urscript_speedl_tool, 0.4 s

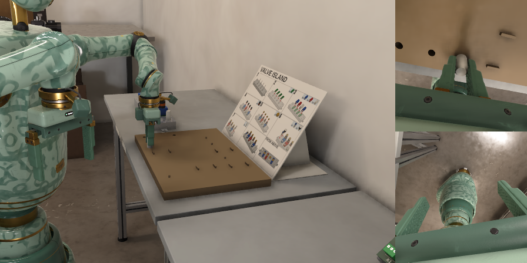R -250 339 734, 0 100 0, -56 0 -83, 110. L -146 496 1271, 0 100 0, 31 0 -95, 18. Base. Camera 520, 1 34 94, 100 -3 0

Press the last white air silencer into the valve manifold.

speedl(in_tool([0.000, 0.000, 0.000, 0.00, 0.00, 0.00]), a=5) # right
rq_move(0) # right
speedl(in_tool([0.002, -0.001, -0.062, 0.00, 0.00, 0.00]), a=5) # left
rq_move(255) # left
set_base([0.000, 0.000, 0.000])
